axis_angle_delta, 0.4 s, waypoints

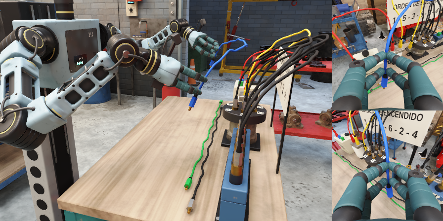R 578 -181 239, 70 56 -45, 61 -79 -4, 0, tips 19 -5 131, 19 7 133, -19 10 133, -19 -7 133. L 555 305 261, 81 -36 -46, -42 -91 -3, 0, tips 18 4 131, 19 -9 132, -19 -13 131, -19 4 131. Base. Camera 705 -871 417, -28 90 -34, 95 30 0

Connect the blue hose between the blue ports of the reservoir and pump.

right position: 5.7 6.4 -1.3; rotation: 0.43 -0.64 -0.64 19.3; gripper: 0.1; thumb: 0.0 3.5 -2.7; index: 0.0 -4.8 -4.8; middle: 0.0 -5.0 -4.7; ring: 0.0 4.8 -4.7
left position: 6.3 2.5 -0.1; rotation: -0.16 -0.64 0.75 22.8; thumb: 0.0 -3.2 -2.5; index: 0.0 4.7 -4.4; middle: 0.0 4.7 -4.2; ring: 0.0 -4.4 -4.4
base: 0.0 0.0 0.0
